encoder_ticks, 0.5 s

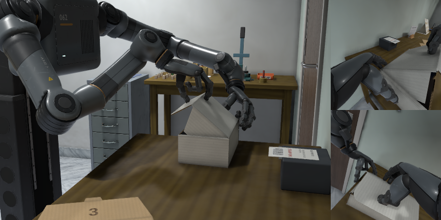R joints 34 19 -60 119 -4 -88 71, 490 91 968, 21 19 -96, 97 10 23, 46, tips 17 15 123, 26 77 125, 6 78 125, -13 40 65. L joints 34 66 -44 96 113 -42 1, 573 183 875, -27 -61 -74, -92 40 1, 92, tips 17 7 124, 29 -101 125, 6 -101 124, -13 -40 67. Torso joints 656. Base. Camera 870 -1020 1192, -39 89 -22, 92 40 -1
2439,2260,1365,3405,2003,1044,2861,46,17,15,123,26,77,125,6,78,125,-13,40,65,2431,2794,1542,3135,3330,1573,2061,92,17,7,124,29,-101,125,6,-101,124,-13,-40,67,656,0,0,2048

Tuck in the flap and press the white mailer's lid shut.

2467,2247,1240,3325,1803,1087,2949,56,17,11,123,26,82,125,6,83,125,-13,40,66,2415,2808,1541,3166,3323,1591,2071,91,17,7,124,28,-100,125,6,-100,124,-13,-40,67,656,0,0,2048
